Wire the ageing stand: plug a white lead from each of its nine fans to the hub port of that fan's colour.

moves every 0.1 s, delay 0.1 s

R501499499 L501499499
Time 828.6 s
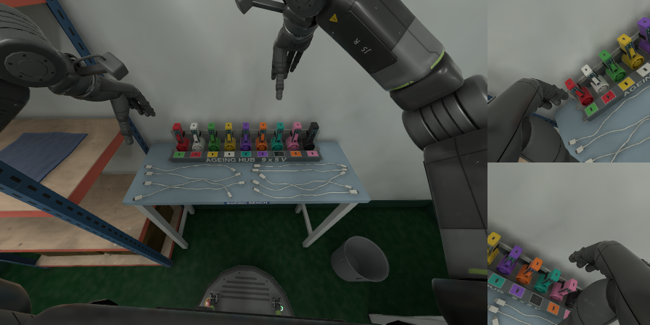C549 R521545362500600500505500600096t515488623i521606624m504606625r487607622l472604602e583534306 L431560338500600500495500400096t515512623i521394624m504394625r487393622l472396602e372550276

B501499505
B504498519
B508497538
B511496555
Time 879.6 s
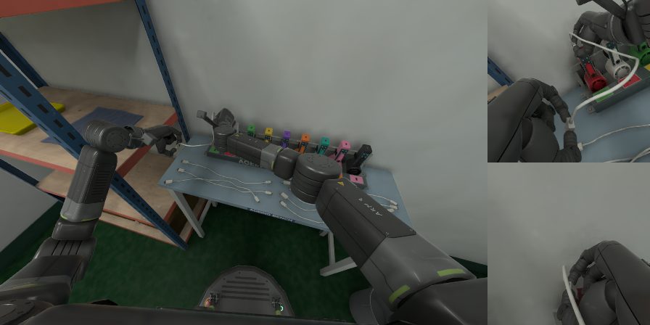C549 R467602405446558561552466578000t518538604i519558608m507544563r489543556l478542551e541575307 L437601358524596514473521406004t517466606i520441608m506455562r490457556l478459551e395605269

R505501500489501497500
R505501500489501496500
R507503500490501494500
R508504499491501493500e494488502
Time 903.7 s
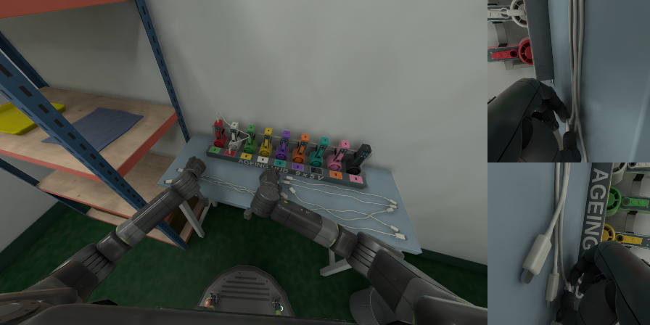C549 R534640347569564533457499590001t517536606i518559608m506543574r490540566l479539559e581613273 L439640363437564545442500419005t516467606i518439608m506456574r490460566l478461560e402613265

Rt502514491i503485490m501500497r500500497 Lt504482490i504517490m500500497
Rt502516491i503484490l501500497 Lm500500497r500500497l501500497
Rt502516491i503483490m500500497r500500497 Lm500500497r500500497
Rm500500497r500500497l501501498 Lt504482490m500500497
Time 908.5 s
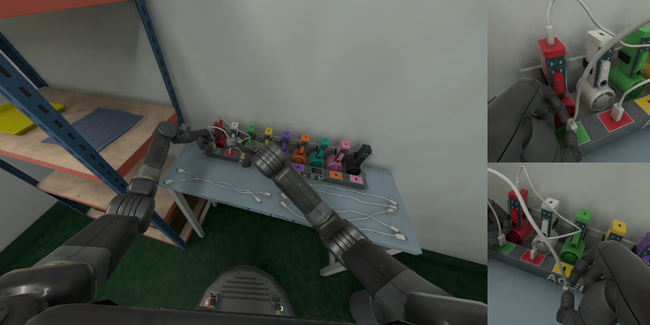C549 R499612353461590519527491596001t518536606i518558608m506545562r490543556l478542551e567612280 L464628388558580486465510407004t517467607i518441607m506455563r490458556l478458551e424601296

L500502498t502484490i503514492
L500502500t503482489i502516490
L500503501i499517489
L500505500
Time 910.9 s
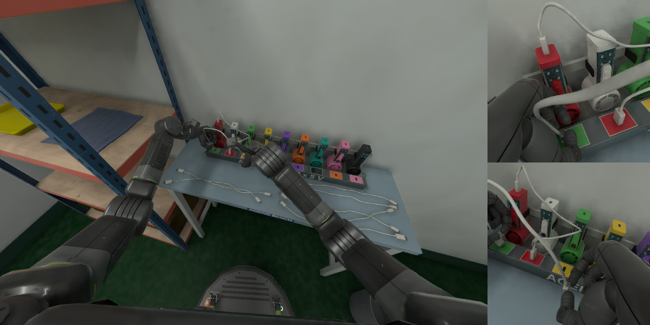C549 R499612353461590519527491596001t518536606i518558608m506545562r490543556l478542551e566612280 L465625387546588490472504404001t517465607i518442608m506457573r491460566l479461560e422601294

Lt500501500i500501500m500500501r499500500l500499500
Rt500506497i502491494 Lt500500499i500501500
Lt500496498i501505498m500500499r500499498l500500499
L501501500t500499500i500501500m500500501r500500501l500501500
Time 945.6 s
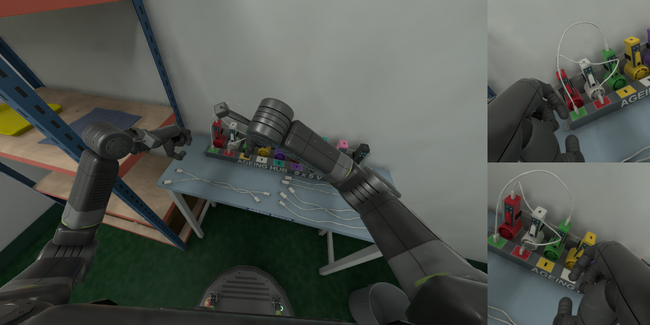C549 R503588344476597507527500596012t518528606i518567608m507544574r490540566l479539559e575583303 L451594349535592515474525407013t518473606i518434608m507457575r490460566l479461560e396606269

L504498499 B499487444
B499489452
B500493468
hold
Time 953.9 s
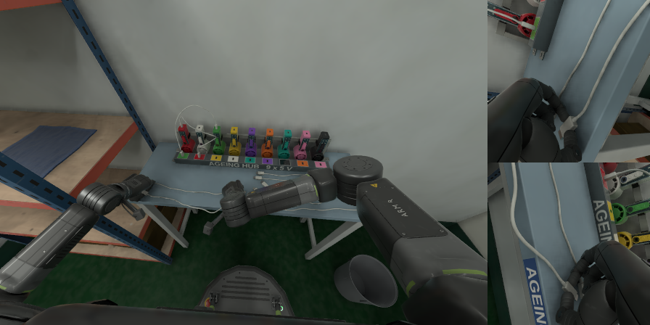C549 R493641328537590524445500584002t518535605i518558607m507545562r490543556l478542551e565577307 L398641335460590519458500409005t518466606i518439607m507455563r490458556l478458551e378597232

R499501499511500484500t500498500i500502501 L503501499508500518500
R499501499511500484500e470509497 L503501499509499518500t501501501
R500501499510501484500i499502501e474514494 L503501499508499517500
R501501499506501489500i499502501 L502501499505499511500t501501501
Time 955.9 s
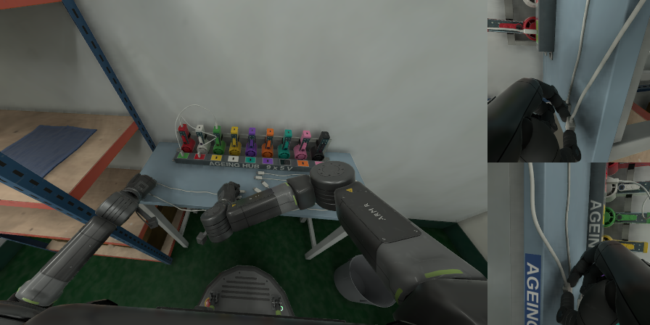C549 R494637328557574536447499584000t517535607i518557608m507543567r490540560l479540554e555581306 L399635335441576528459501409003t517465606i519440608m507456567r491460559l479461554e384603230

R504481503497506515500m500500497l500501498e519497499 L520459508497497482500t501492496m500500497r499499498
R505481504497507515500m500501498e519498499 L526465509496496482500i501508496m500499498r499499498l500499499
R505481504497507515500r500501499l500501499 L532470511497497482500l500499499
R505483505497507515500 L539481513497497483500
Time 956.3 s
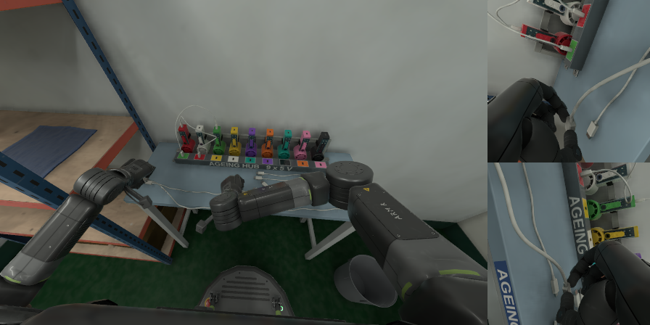C549 R495630329543586529454493589001t517535606i518557608m507544564r490541557l479541552e564580306 L407620338460589522464507407003t518466606i518440608m507456564r490459557l479460552e381600241

R506482505498507516500 L544487515497497484500m500499499r500498499l500499499
R507484506498508516500m500501499r499501499 L550496517497497485500
R508485508497508516500 L553501518498497486500
R509488509497507516500 L554504517498497487500
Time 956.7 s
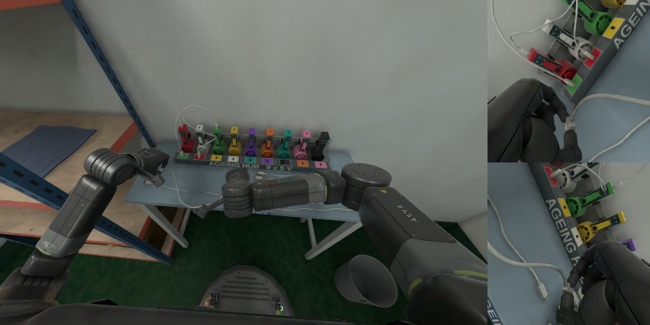C549 R496624331526594522466487593001t517535606i518557608m507544563r490542556l478541551e572581304 L425615344481597517470510405004t518466606i518440608m507455563r490457556l478458551e389606255

R510488510498507515500e523501493 L554504517498497487500
R512490511498507515500e523500492 L554505517498497486500
R512490512497507516500 L553505518498497486500
R512492512497507516500 L550505519499498487500
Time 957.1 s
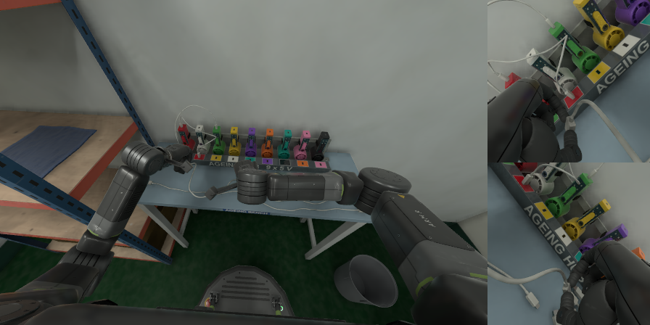C549 R499619335507598517478485596001t517535606i518557608m507545562r490542556l478541551e580581301 L447617351499599513476512404004t518466606i518440608m507455562r490457556l478458551e404613267

R512491512498507516500 L546505521499498487500
R512491513498507516500 L538505523498498488500t501491495i502509495
R513491513497507516500 L531505525498497488500
R512491513497507515500 L521505526499498488500t501489494i502510494
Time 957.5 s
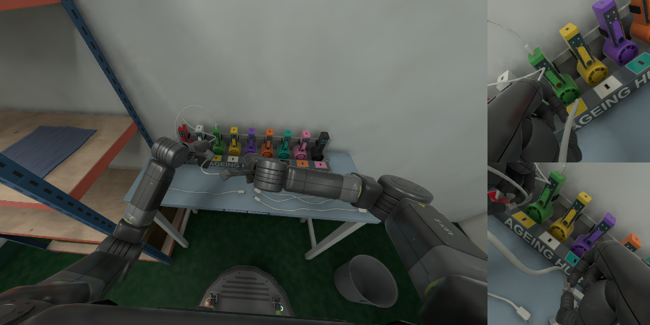C549 R502616340486598513492485599001t517535606i518557608m507545562r490542556l478541551e589583296 L466620360516598510482513403004t518466606i518440608m507455562r490457556l478458551e418616274

R512492512498507515500 L512506525499498488500t501487493i502512493
R511492512498507515500 L504505523499498488500t502485492i503514492
R511492511498507515500e516501489 L499505519499499488500t502486493
R507494507499504510500e510499493 L494505514499499487500t501491495i500509495
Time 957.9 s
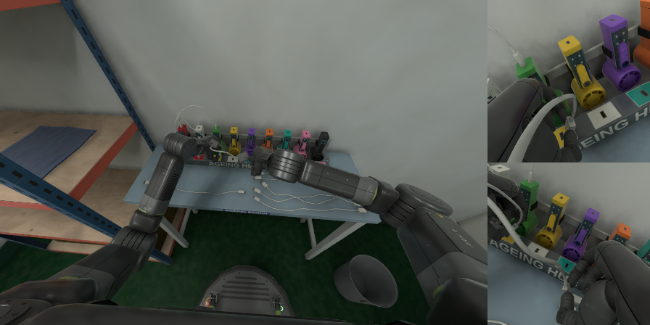C549 R506613346467594512504489599001t517535606i518557608m507545562r490542556l478541551e596585291 L472622370532594508487513402004t518466606i520440608m507455562r490457556l478458551e425616278

L490505509499499485500t501492496i492507497
R500499499 L487505504499500483500
L486504502499500484500t502492496i498509495
L490502500500500490500
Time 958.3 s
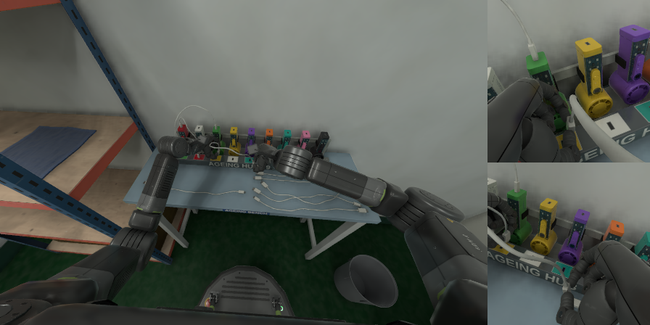C549 R508612348459590512509491599001t517535606i518557608m507545562r490542556l478541551e599585289 L470624375550586507490514401004t516465606i519440609m507455562r490457556l478458551e424616277

Lt502489495i502511494
L501499499500500499500t502487493i503513493
L501499499t501488494i502512494
Lt501491495i501509495
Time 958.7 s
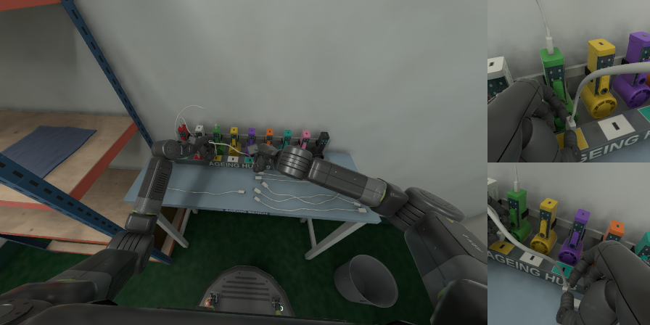C549 R508612348459590512508491599001t517535606i518557608m507545562r490542556l478541551e599585289 L468625375558581507491514401004t517466607i518440608m507455562r490457556l478458551e423617276

hold
hold
R499499498 L499500498
hold
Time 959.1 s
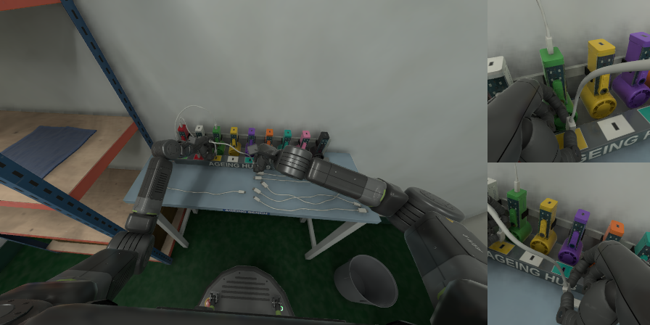C549 R508612348459590512508491599001t517535606i518557608m507545562r490542556l478541551e599585289 L468625375558581506491514401004t517466607i518440608m507455562r490457556l478458551e423617276

R499499499
Lt501489495i502510495
Lt501490495i502509495
hold
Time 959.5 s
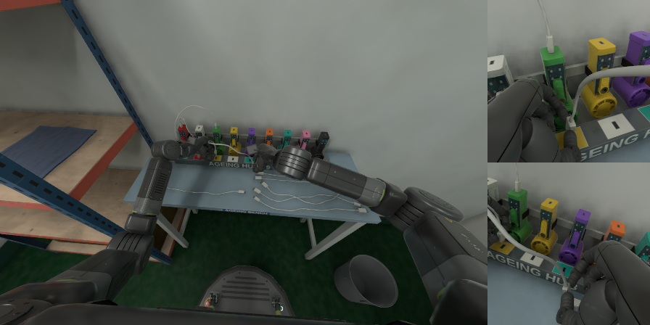C549 R508612348459590512508491599001t517535606i518557608m507545562r490542556l478541551e599585289 L468625375558581506491514401004t517466607i518440608m507455562r490457556l478458551e423617276

hold
hold
hold
L500504500500498503500
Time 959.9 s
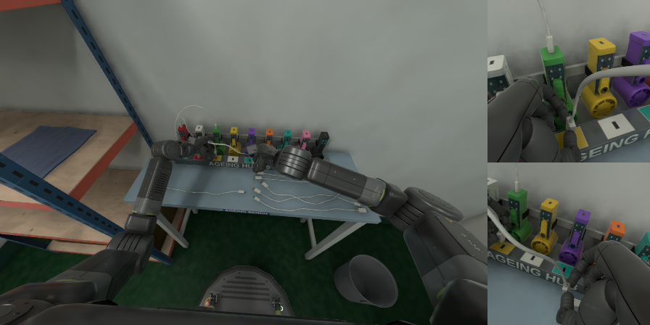C549 R508612348459590512508491599001t517535606i518557608m507545562r490542556l478541551e598585289 L468625375558581506491514401004t517466606i518440608m507455562r490457556l478458551e423617276

L500509500500497506500
L501509500
L501506499
L501503498t502489494i502511494
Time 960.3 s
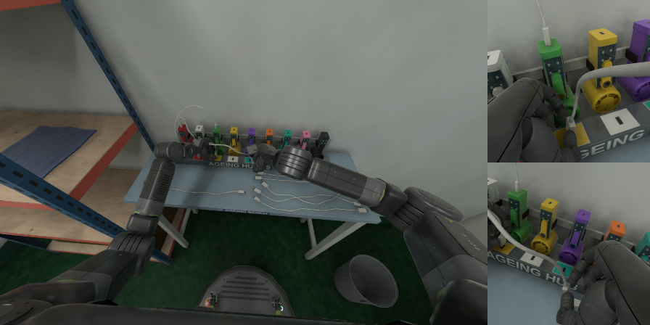C549 R508612348459590512508491599001t517535606i518557608m507545562r490542556l478541551e598585289 L467628375553584508493514401004t517466606i518440608m507455562r490457556l478458551e423617275

L501502497t502487493i502513493
L500501496t502485492i502514492
L500501496500499501500t502483491i503516490
L499502498501499504500t503481489i504517489
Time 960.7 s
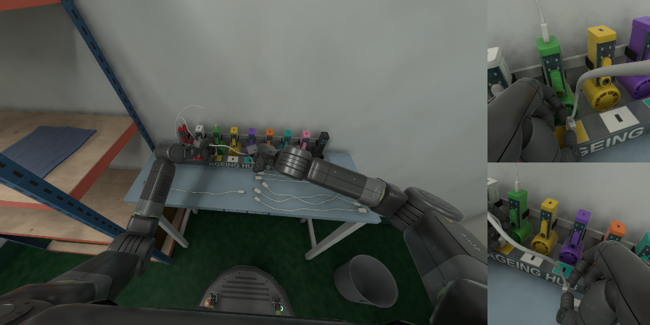C549 R508612348459590512508491599001t517535606i518557608m507545562r490542556l478541551e599585289 L467629374553584508493514401004t517466606i518440608m507455562r490457556l478458551e423618275

L498504500501499506500i504518488
L497506500500499506500
L498508500500499506500
R500499499 L498507499
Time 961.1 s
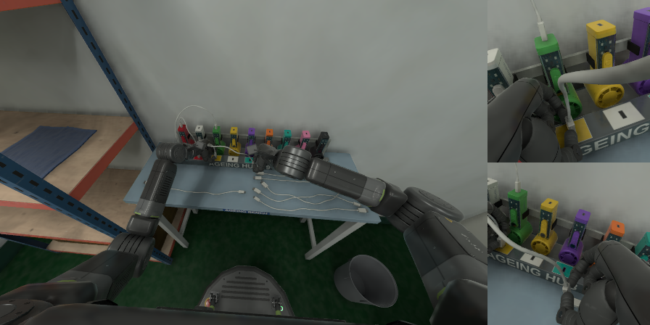C549 R508612348459590512508490599001t517535606i518557608m507545562r490542556l478541551e598585290 L466630375546588510493515401004t519466606i518440608m507455562r490457556l478458551e423617275

hold
L499505499
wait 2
L500502499t501483490i503516490m500500501r500500501l500500501
L500500499t500491495i501509495m500501505r500500503l500500503
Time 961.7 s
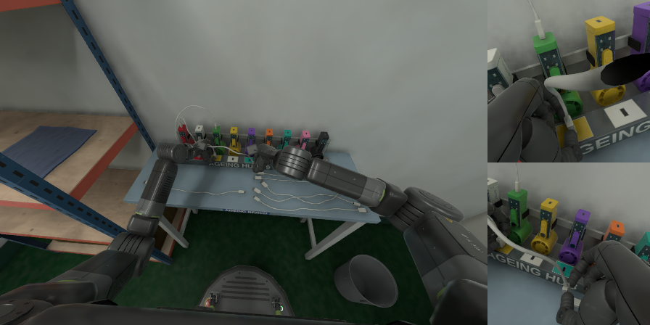C549 R508612348459590512508490599001t517535606i518557608m507545562r490542556l478541551e598585289 L466630375545589510493515401004t519466606i519440608m507455562r490457556l478458551e423617275

L500499499500500500500t499501500i499500499m500503508r500502507l501502506
Lt499505502i499496500m500501508r500503508l501502505
Li499495500m499500506r500502506
L500499499t500505501m499499505r500502503l500500502
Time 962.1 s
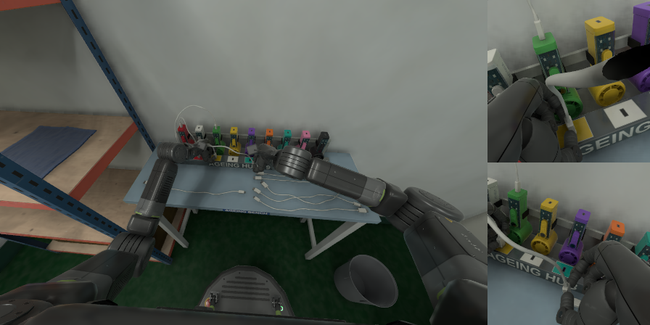C549 R508612348459590512508491599001t517535606i518557608m507545562r490542556l478541551e598585289 L466630375544589510493514401005t518467606i518439607m507457570r490459562l478460556e423617275

L501494499497500499500t500501499m500500502r500500502l500500502
L502488499494500498500i500501500m500500502
L503485500492501498500t500499499i500501500
L503485500492501498500l500500501
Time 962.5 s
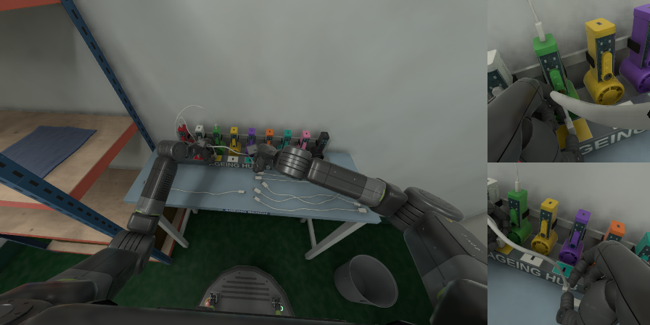C549 R508612348459590512508491599001t517535606i518557608m507545562r490542556l478541551e599585289 L467629375545589506493511401011t518471607i517435608m506457574r490460565l478460558e423616277

L502489499
hold
Li500498500l501501501
Lt500497500i500502500
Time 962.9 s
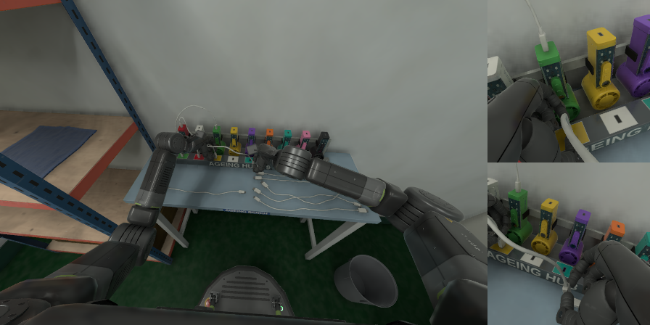C549 R508612348459590512508491599001t517535606i518557608m507545562r490542556l478541551e599585289 L467625374547588499492503400009t518471606i518437608m506457574r490460566l478460559e424614281

Lt500495500i501505500
hold
Lt500496500
Li500502500
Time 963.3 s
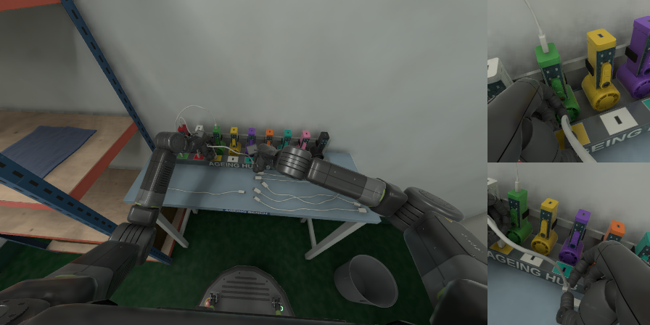C549 R508612348459590512508491599001t517535606i518557608m507545562r490542556l478541551e599585289 L467625374547588500492504400004t518467607i518441608m506457574r490460566l479461560e424614281

hold
Lt500502499
Lt501498498i501505498m500500498r500500499l500500499
L500499500t500501500i500501500m500499500r500500501l500499500
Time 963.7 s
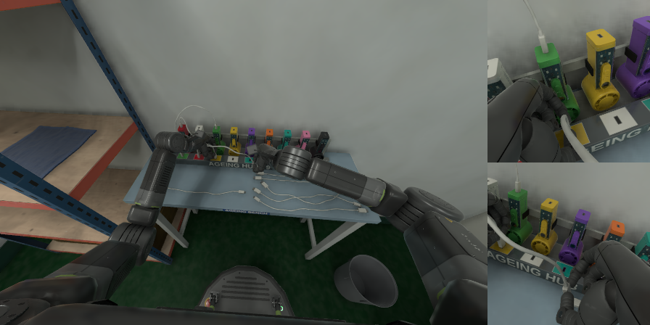C549 R508612348459590512508491599001t517535606i518557608m507545562r490542556l478541551e599585289 L467625374547588500492504400001t518465606i519442608m506457574r490460566l479461560e423614281

L501501501t500497499i500503498m500500499r500500499l500500499
L501503501t499499501i499498501m500500501r500500501l500500501
L501506500
L501509500
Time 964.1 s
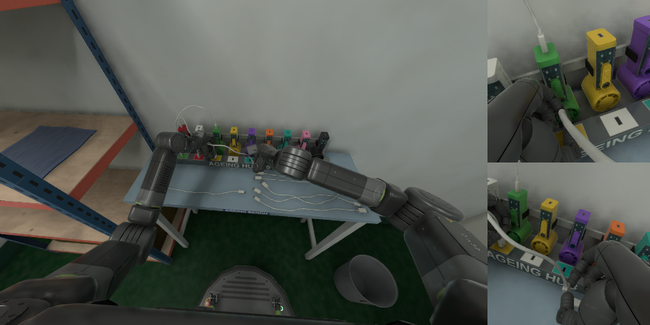C549 R508612348459590512508491599001t517535606i518557608m507545562r490542556l478541551e599585289 L467625375547588500492504400000t518463605i519444607m506456574r490460566l479461559e424614281

L501513499t499501502i499498501
L500515499
R499500501499500500500 L500515498t498503503i499498501
L500512499t498503504i499498502
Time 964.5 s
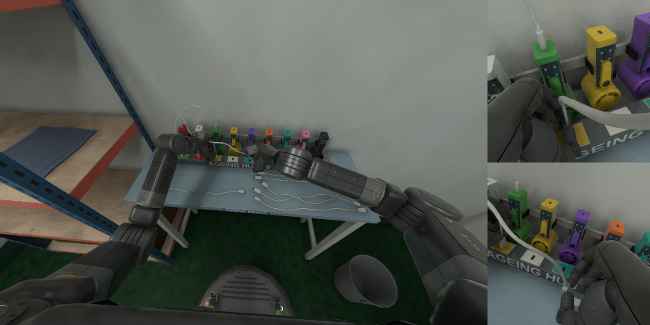C549 R508612348459590512508490599001t517535606i518557608m507545562r490542556l478541551e598585290 L468627376547588501492505400000t519462604i519444607m506456574r490460566l479461560e424614281

hold
L500511499t498504504
L500504499t498505503i499497502
L500498499499500501500i499496501
L497494499503500504500t499507502i499494501
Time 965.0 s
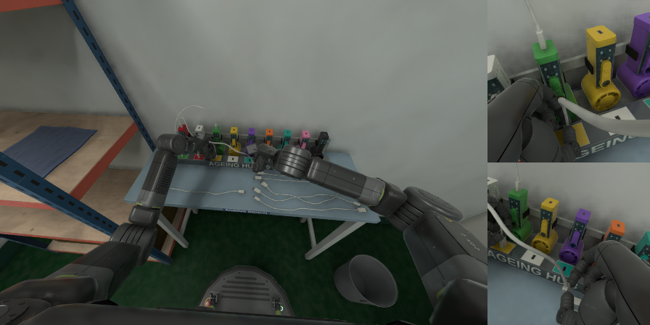C549 R507612348459590512509491599001t517535606i518557608m507545562r490542556l478541551e598585290 L468627376547588500492505400000t519462605i519443607m506456574r490460566l479461560e424614281

L494492498508499507500t499507502i499494500
L493492498511498509500t500506501i499494501
L493492498512498510500t500502500i499495501
L493493498512499510500i500499500
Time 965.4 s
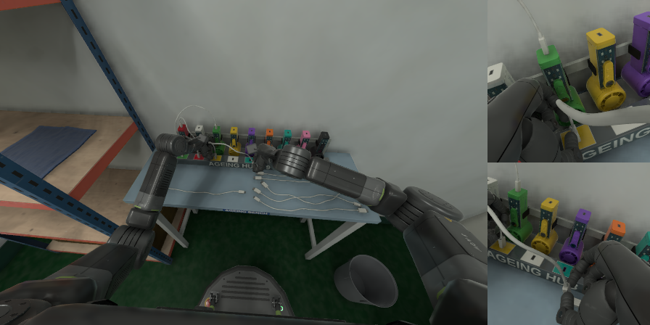C549 R508612348459591511508491599001t517535606i518557608m507545562r490542556l478541551e598585289 L466625375540591509493513401008t517469607i518437608m506456574r490460566l479461560e423615278

L493494498511499509500
L495496498507499506500
L498497498i500501500
hold
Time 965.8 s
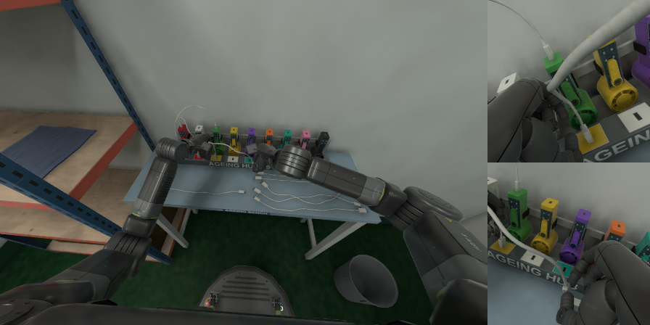C549 R508612348459591511508491599001t517535606i518557608m507545562r490542556l478541551e598585289 L463623375528593522492525404009t517470607i518436608m506456574r490460566l479461560e421617275

hold
R488486505501500502500t502509495i501493497r500501500 L497493478t500503500i500497500
R475473512501500504500 L493486458
R468466518502500505500t502510494i502492496 L486480451500500499500
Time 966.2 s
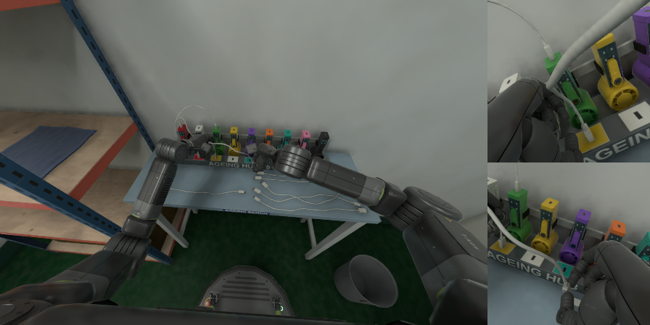C549 R506610348458590512509491599001t517535606i518557608m507545562r490542556l478541551e597585290 L462622373528593523492526404009t517470607i518436608m506456574r490460567l479461560e419617273

R470471522502499505500t501509495i501493496 L480477458
R476477529501499504500 L474474467499501498500
R480483535501500504500e477488517 L469471474499501497500e475494487
R485487540501500503500t501510495i502492496 L463467480498502495500e473489493
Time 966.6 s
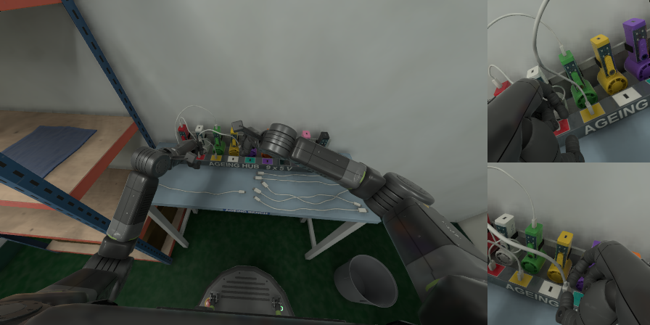C549 R494599358452587513508490599001t518535606i518557608m507545562r490543556l478541551e586582299 L455613356529593523492526404013t518472607i518434608m506456574r490460567l479461560e411619263

R488491541502500503500t501512494i502490495 L457464485498502495500
R491495542t501513492i502488493 L455462487498502495500
R493499541501500502500t502515491i502487492 L457463489499501495500
R496502539501500502500t502517490i503485491 L472475492499501496500
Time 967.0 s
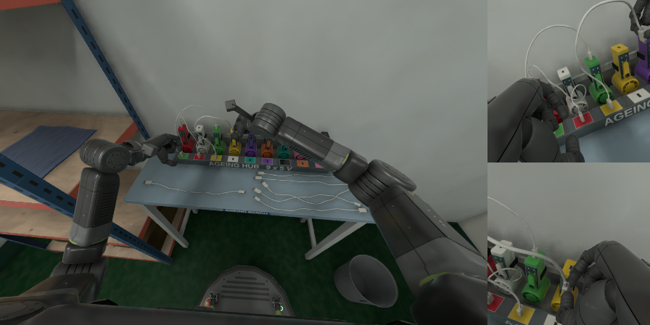C549 R488595374449585514508489599001t518535606i519557608m507545562r490543556l478541551e577577304 L439600349536591520492525403013t518472607i518433608m506456574r490460567l479461560e400613260

R500505533t502518488i503483489
R502509525501500502500
R503510516t503519488i503482488
R502507507t502517490i502484490
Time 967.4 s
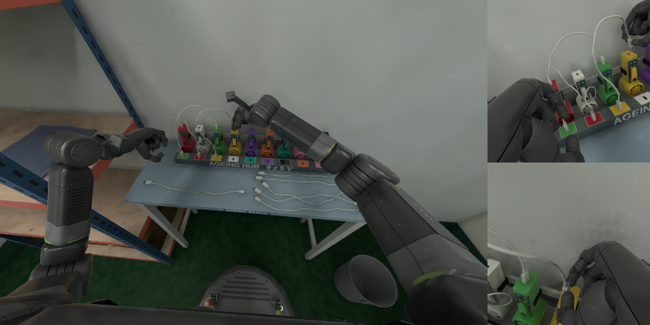C549 R487597388447584514508489599001t518535606i520557608m507545562r490543556l478541551e570575306 L432594347539590519492524403013t518472607i518433608m506456574r490460567l479461560e396610260

R501502501501501500500t502513493i501488493r500501499l500501499
Rt502509495i501491495
hold
hold
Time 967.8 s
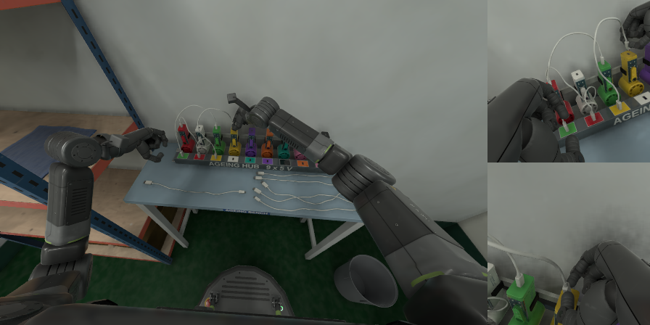C549 R487599390447584515509488599001t518535606i518557609m507545562r490543556l478542550e569576306 L432594347539590519492524403013t518472607i518433608m506456574r490460567l479461560e396610260

hold
L501498499
R503499499 L502498500
hold
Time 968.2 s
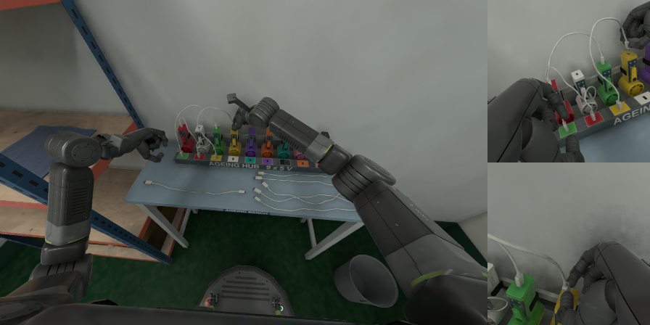C549 R487599390447584515509488599001t518535606i519557608m507545562r490544555l478542550e569576306 L432594347539590519492524403013t518472607i518433608m506456574r490460567l479461560e396610260

hold
hold
R500501500507497503500
R500503500513496505500e511513492
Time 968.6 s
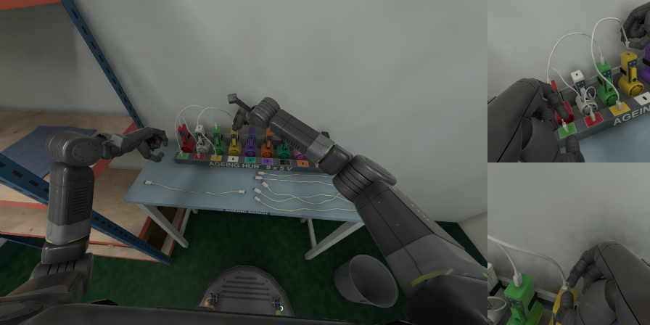C549 R488599390447584515509488599001t518535606i519557608m507545562r490544555l478542550e569576306 L432594348539590519492524403013t518472607i518433608m506456574r490460567l479461560e396610260

R502504499511497504500t501510495i502490495l500499501
R501502499t501509495i502491495
R500503499501499501500
R500504499l501500500
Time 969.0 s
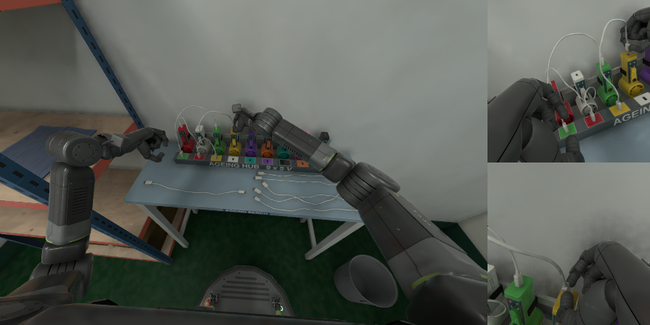C549 R488601391443579523506476597001t518535606i519557608m507545562r490544555l478542551e572580304 L432594348539590519492524403013t518472607i518433608m506456574r490460567l479461560e396610260

R500503498
R500501497
R500499496499500500500
R501500496497500500500
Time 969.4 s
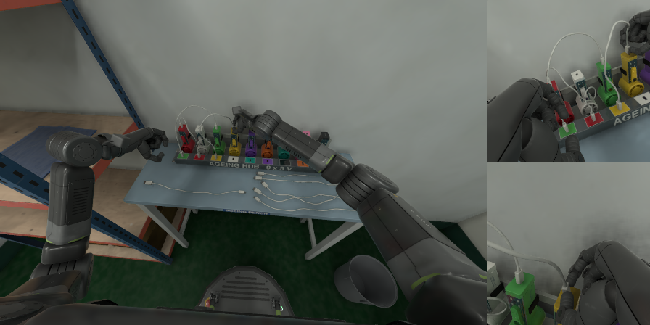C549 R487602391442578522505476597001t518535606i520557608m507545562r490544555l478542551e573581303 L432594348539590519492524403013t518472607i518433608m506456574r490460567l479461560e396610260

R502502499491500500500t502511495i501489494
R503505502486500499500t502512493i501487492
R504507502487500499500t502514492i501485491
R504509500492500498500t502516491i501484490
